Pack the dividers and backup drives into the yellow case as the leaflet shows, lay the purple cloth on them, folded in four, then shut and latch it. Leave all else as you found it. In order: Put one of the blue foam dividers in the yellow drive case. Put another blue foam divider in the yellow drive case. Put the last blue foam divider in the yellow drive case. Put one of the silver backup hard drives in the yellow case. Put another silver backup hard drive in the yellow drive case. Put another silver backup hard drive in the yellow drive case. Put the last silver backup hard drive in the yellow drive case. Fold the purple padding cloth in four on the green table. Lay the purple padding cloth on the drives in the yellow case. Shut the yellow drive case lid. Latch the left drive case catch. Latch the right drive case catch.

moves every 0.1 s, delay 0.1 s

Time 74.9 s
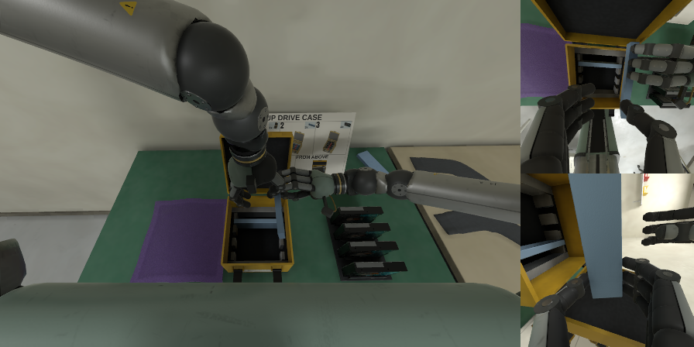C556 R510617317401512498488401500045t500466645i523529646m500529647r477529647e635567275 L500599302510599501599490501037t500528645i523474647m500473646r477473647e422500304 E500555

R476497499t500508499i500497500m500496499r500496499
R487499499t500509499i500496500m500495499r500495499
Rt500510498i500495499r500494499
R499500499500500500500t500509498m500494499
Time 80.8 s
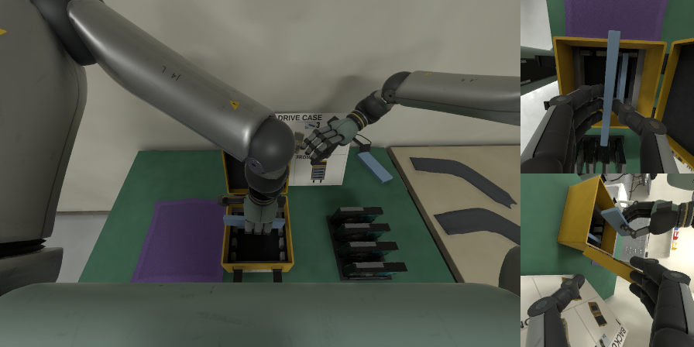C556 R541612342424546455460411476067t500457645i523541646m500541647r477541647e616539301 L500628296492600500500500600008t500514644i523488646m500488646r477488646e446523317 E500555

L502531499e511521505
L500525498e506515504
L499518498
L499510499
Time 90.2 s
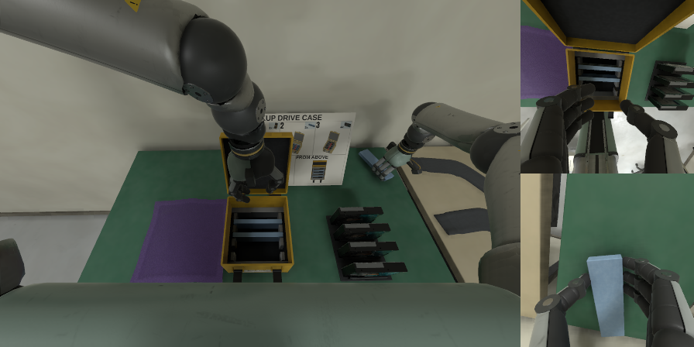C556 R635666367500600500407500463042t500469645i523528646m500529646r477529646e614558301 L499599306511599499599489502038t500529645i523474646m500473646r477473646e421500303 E500555

R488471483499503512500t500504499i500498500m500498500r500498500
R481475474499504517500t500502500i500499500m500499500r500499500
R472475465499505520500t500501500
R466475460499505520500t500501500i500499500m500499500r500499500
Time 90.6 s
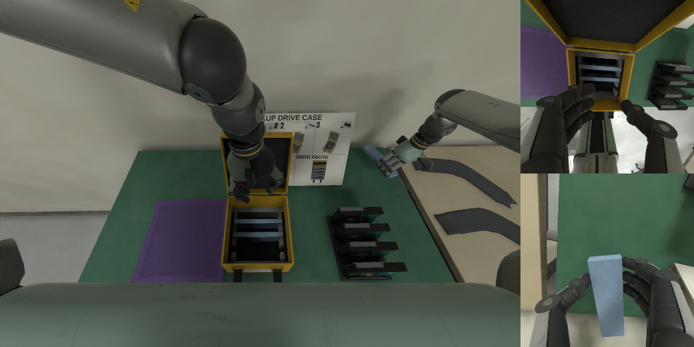C556 R629654359481598500407482467043t500468645i523529647m500529647r477530647e627551289 L499599306511599499599489502038t500529645i523474646m500473646r477473646e421500303 E500555

R463476459498504519500t500501500m500500499
R461478459498504518500e524497460
R459480460498504517500t500503499
R458481461498503516500t500505499i500498499m500498500r500498500
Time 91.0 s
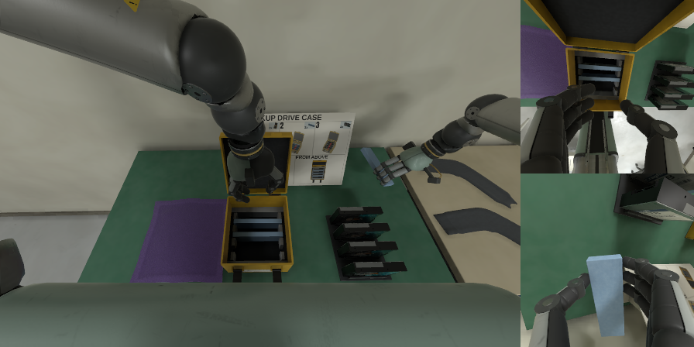C556 R612643342456590500413457474045t500467645i523529647m500530646r477530647e639550270 L499599306511599499599489502038t500529645i523474646m500473646r477473646e420501303 E500555

R457482460497503515500t500507498i500497499m500497500r500497499
R457483461497502515500t500509498i500495499m500496500r500496499
R456483462498502515500r500495499
R455483463498503515500t500509498i500494499m500495499
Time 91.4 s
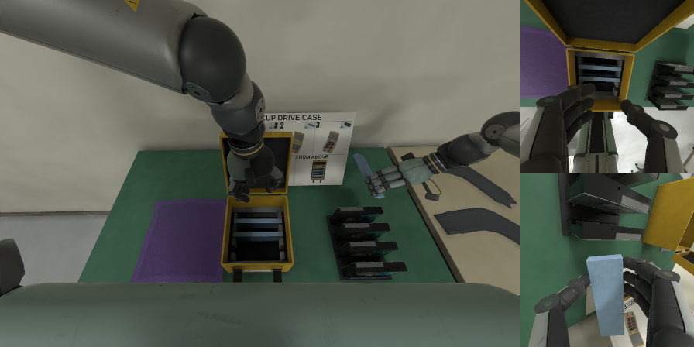C556 R591634323435576500425437480044t500468645i523529647m500530646r477530647e644551253 L499599306511599499599489502038t500529645i523474646m500473646r477473646e420501303 E500555

R453484464497503515500
R452485466497502515500t500508499i500495499
R451486466497502515500t500507499m500497500
R450487467497502515500t500506499i500496499r500496499
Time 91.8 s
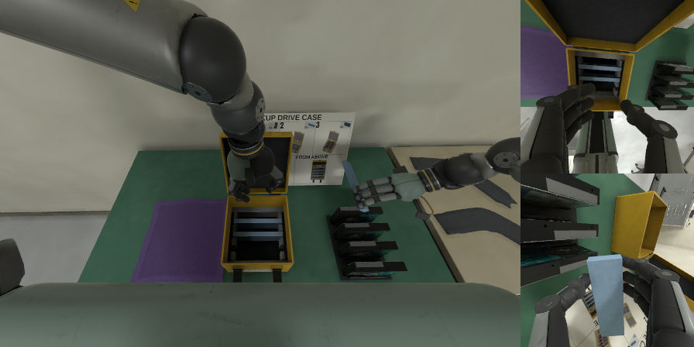C556 R570627309421561499440422485043t500468645i523528646m500529646r477529647e646552240 L499599306511599499599489502038t500529645i523474646m500473646r477473646e420501303 E500555

R449488469497502515500t500505499r500497499
R448489472497502515500i500497499m500498500
R445489473496501516500t500504500r500498500
R445491478496501517500i500498500
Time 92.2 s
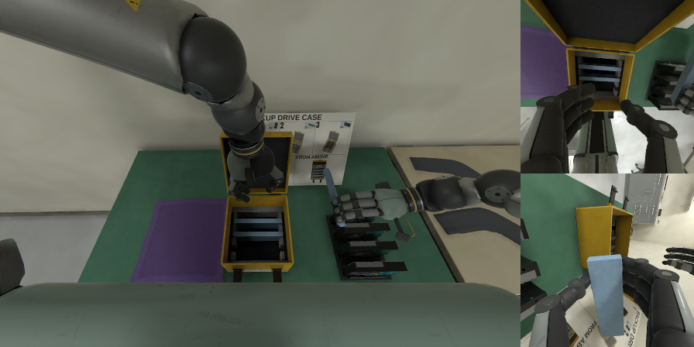C556 R551622298411545499455411490043t500468645i523528646m500529646r477529646e646552237 L499599306511599499599489502038t500529645i523474646m500473646r477473646e420501304 E500555

R442493481496502517500
R441494487496502516500t500504499m500499500e497512541
R440496494497501516500t500503499e490517556
R444499500498501512500r500498499e485524556
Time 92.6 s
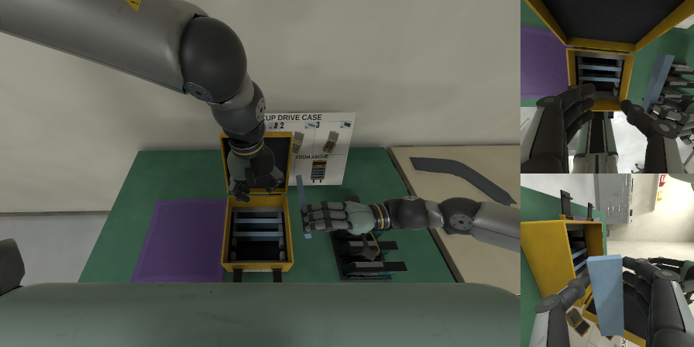C556 R526618291402521499479402497044t500467645i523529647m500529647r477530647e644557253 L499599306511599499599489502038t500529645i523474646m500473646r477473646e421501304 E500555

R448501501498501507500i500498499e483526548
R457500500499500504500t500505499i500497499
R469500499t500507499i500496499m500497500r500497500
R481501499t500509498r500496499
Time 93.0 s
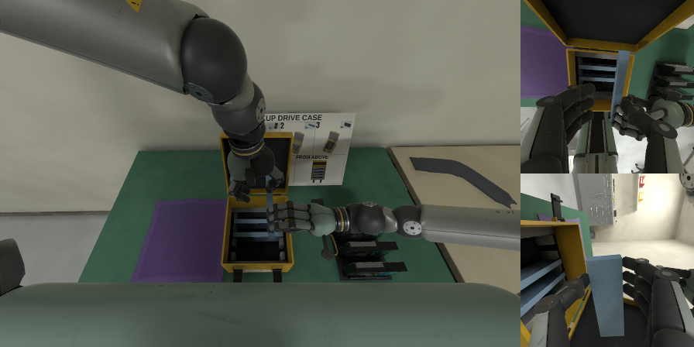C556 R506617291401511498489401500045t500466645i523529646m500529647r477530646e638567269 L499599306511599499599489502038t500529645i523474646m500473646r477473646e421501303 E500555

R492500499501501500500t500510498i500495499m500496499
Rt500509498r500495499
Rr500496499
Rt500507499
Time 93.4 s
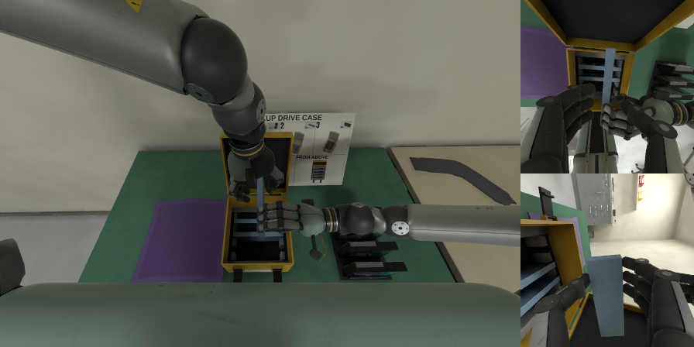C556 R503617291401511499489401500043t500468645i523528646m500529646r477529646e637568271 L499599306511599499599489502038t500529645i523474646m500473646r477473646e421501304 E500555

Ri500496499m500497500
Rt500506499r500497500
R499501499m500498500
Rt500505500i500497500
R499501499
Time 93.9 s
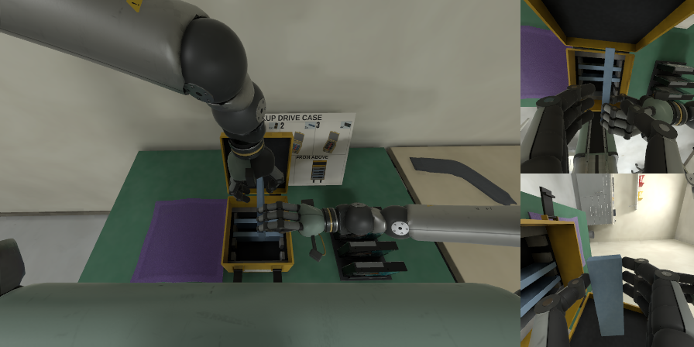C556 R503618291401511499489401500043t500467645i523528646m500529647r477529647e637568271 L499599306511599499599489502038t500529645i523474646m500473646r477473646e421501304 E500555

Rt500504500r500498500
Rt500503499i500498499m500499499
Rr500499500 L499501499t500499500i500501500m500501500r500501500
Rt500502499i500499499m500499500 L500507499501501500500t500495500i500504500m500504500r500504500
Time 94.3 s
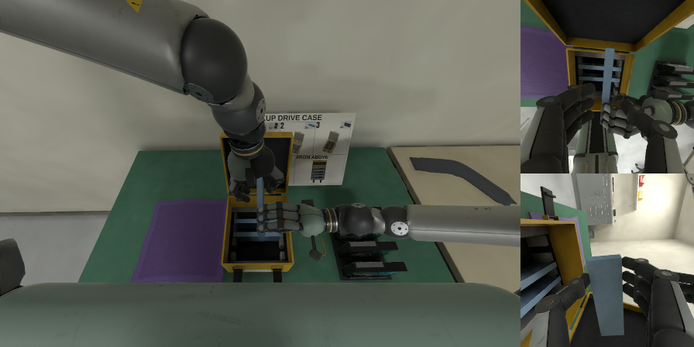C556 R503618291401511499489401500045t500467645i523529646m500529646r477529647e637568271 L499600306511599500599489502037t500528645i523474646m500473646r477473646e421501304 E500555

Rt500504499 L500515499
R499499500t500507499i500497500m500498500r500497499 L500521500501500499500m500504500r500504500
Rt500510498i500495499m500496499r500496499 L501523500501500499500t500497499i500501500m500501500r500501500e506511508
Rm500495499r500495499 L500522500t500499500
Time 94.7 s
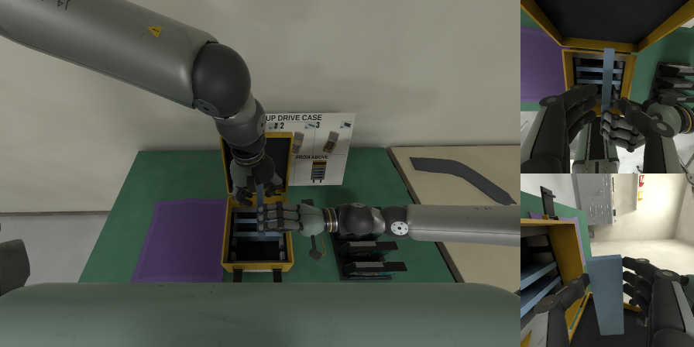C556 R503618292401511499489401500045t500467645i523529646m500529647r477529647e637568271 L500608306511599500599489501029t500524645i523477646m500477646r477477646e424505307 E500555

L500516500501500500500t500499500
R499499498t500508498m500496499 L500509499t500495499i500502500m500502500r500502500
Rt500507499r500496499 Lt500498500
Ri500496500m500497500 Lt500496500i500505500m500506500r500506500
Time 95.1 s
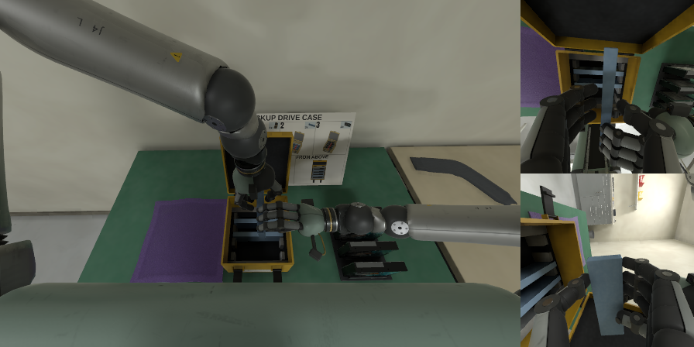C556 R503618292401511499489401500043t500468645i523528646m500529646r477529647e637568271 L500613307511599501599489501026t500521644i523478646m500478646r477478646e425507309 E500555

Rt500506499m500498500r500497499 Lt500497501i500508501m500508501r500508501
Rt500505499i500497500 Lt500497501i500506501m500504501r500504501
Rr500498499 Lt500496500i500504500m500505500r500505500
Rt500504500r500498500 Lt500495500i500504499m500505499r500505499
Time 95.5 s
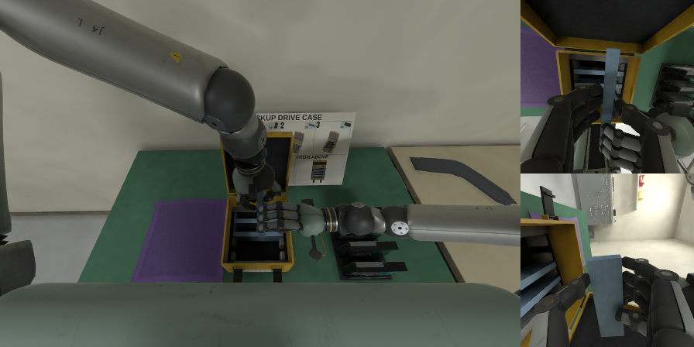C556 R503618292401511499489401500043t500468645i523528647m500529647r477529646e637568271 L500613307511599501599489501017t500518645i523485647m500484647r477484647e425507309 E500555

Ri500498500m500499500 Lt500498499i500502499m500503499r500502499
Lt500494498i500504499m500504499r500504499
Lt500489495i500506498m500506498r500506498
Rt500503499i500498499 Lt500488495i500506498
Rt500502500m500499500r500498500 Lt500488495i500506498m500506498r500507498
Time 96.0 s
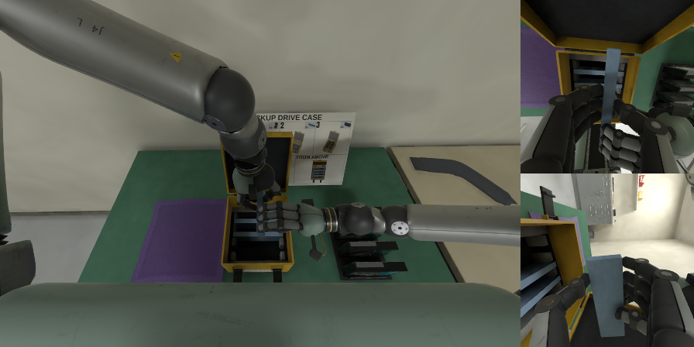C556 R503618292401511499489401500045t500467645i523529647m500530647r477530647e637568271 L500613307511599501599489501011t500516644i523487646m500487646r477487646e425507309 E500555

Rt500501500i500499500m500499500r500499500 Lt500489496i500506498m500506498
Rt500501500i500499500m500499500r500499500 Li500506498
Rt500501500i500500501m500500499r500500499 Li500506498m500506498
Rt500500499i500501500
Rm500501500r500500499
Rt500498500i500502499m500502500r500502500
Rt500495500i500507499m500507500r500506500
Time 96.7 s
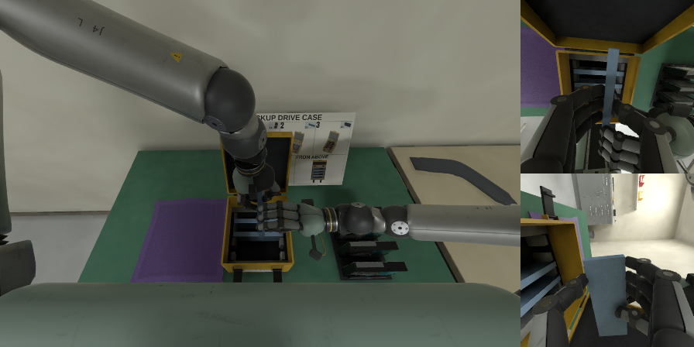C556 R503618292401511499489401499052t500463645i523533647m500533647r477534647e637568271 L500613307511599501599489501008t500514644i523489646m500489646r477488646e425507309 E500555

Rt500491500i500511499m500510500r500510500
Ri500509500r500508500
Rt500497500i500504500m500504500r500504500
Rm500500499
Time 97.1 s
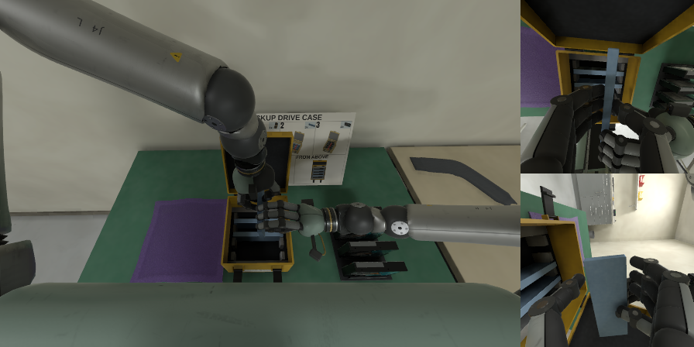C556 R503618292401511499489401500068t500456645i523542647m500542647r477542647e637568271 L500613307511599501599489501008t500514644i523489646m500489646r477488646e425507309 E500555

R500499499t500501500i500499500m500499500r500499500
R507499499
R516498499
R528496500
R536494502500499499500
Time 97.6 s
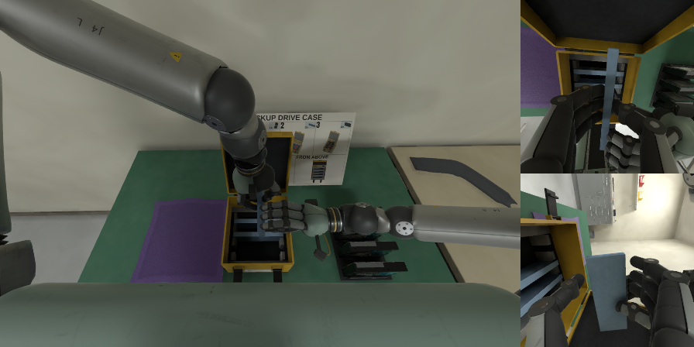C556 R509617292401511499489401500067t500456645i523542647m500541647r477541647e640564264 L500613307511599501599489501008t500514644i523489646m500489646r477488646e425507309 E500555

R537493512501495496500 L499500497500497500500
R532493522502490493500 L499501496500493500500
R523493530502488491500 L498502496500489501500
R516493534502487490500e492486529 L498503495500485501500
